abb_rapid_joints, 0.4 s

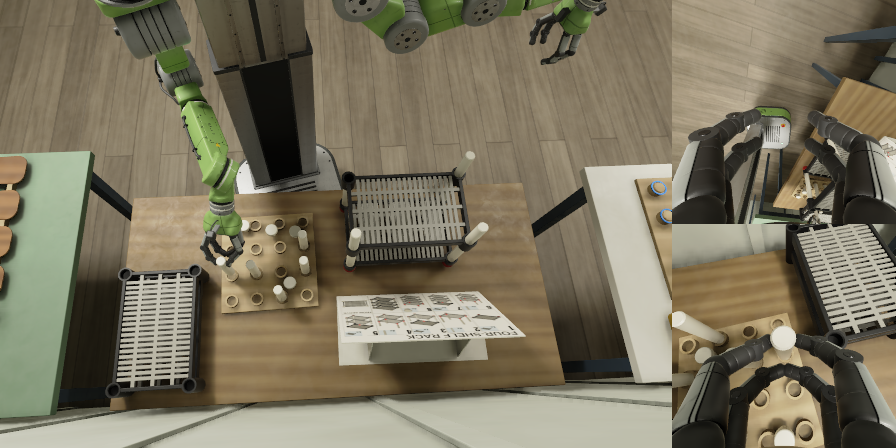R joints -9 -46 32 110 137 76 -75, 401 -232 148, 56 -25 -79, -41 -91 0, 18, tips 19 -17 145, 18 17 145, -18 5 142, -18 -5 142. L joints 86 42 51 10 121 148 -144, 123 738 340, 0 -18 -98, 100 3 0, 51, tips 18 34 147, 18 -34 147, -18 -34 147, -18 33 147. Torso joints 752. Base. Camera 764 -48 1266, -32 11 -94, 27 96 2
T_ROB_R: MoveAbsJ [-8.7,-45.6,31.6,110.2,137.0,76.2,-74.7], vmax, fine, tool0;
T_ROB_R: g_MoveTo 18.0;
T_ROB_R: Set_thumb [18.7,-17.1,145.4];
T_ROB_R: Set_index [18.4,16.9,145.3];
T_ROB_R: Set_middle [-18.4,4.8,142.1];
T_ROB_R: Set_ring [-18.4,-4.8,142.1];
T_ROB_L: MoveAbsJ [85.9,42.0,50.7,9.9,120.7,148.2,-144.1], vmax, fine, tool0;
T_ROB_L: g_MoveTo 51.2;
T_ROB_L: Set_thumb [18.4,33.7,146.9];
T_ROB_L: Set_index [18.4,-33.6,146.9];
T_ROB_L: Set_middle [-18.4,-33.7,146.9];
T_ROB_L: Set_ring [-18.4,33.4,146.8];
Set_torso [752.1];
Set_base [0.0,0.0,0.0];

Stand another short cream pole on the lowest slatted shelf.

T_ROB_R: MoveAbsJ [-28.2,-51.9,37.9,118.1,123.6,93.9,-69.7], vmax, fine, tool0;
T_ROB_R: g_MoveTo 3.4;
T_ROB_R: Set_thumb [18.7,7.9,133.4];
T_ROB_R: Set_index [18.4,-19.1,125.3];
T_ROB_R: Set_middle [-18.4,-22.9,124.3];
T_ROB_R: Set_ring [-18.4,22.9,124.3];
T_ROB_L: MoveAbsJ [85.9,42.0,50.8,9.9,120.6,148.2,-144.1], vmax, fine, tool0;
T_ROB_L: g_MoveTo 51.4;
T_ROB_L: Set_thumb [18.4,33.9,146.9];
T_ROB_L: Set_index [18.4,-33.6,147.2];
T_ROB_L: Set_middle [-18.4,-33.6,147.0];
T_ROB_L: Set_ring [-18.4,33.6,146.9];
Set_base [0.0,0.1,0.0];
